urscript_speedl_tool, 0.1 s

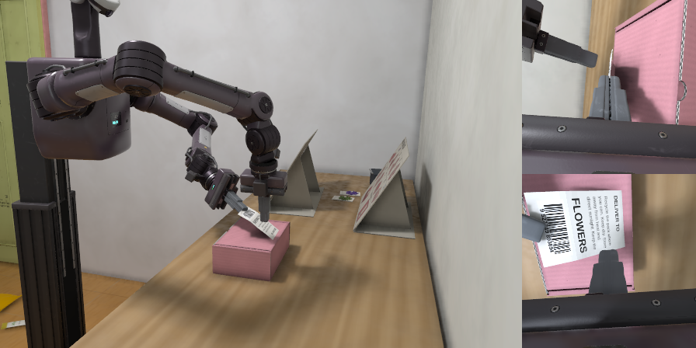R 16 362 1074, 4 99 16, 97 0 -26, 0. L -46 362 1135, 62 38 -68, -42 90 12, 0. Base. Camera 503, 0 23 97, 100 -2 0

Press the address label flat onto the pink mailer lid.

speedl(in_tool([0.075, 0.000, 0.087, -0.02, -0.21, -0.02]), a=5) # right
rq_move(254) # right
speedl(in_tool([0.008, 0.075, -0.003, 0.07, -0.01, 0.13]), a=5) # left
rq_move(255) # left
set_base([0.000, 0.000, 0.00])
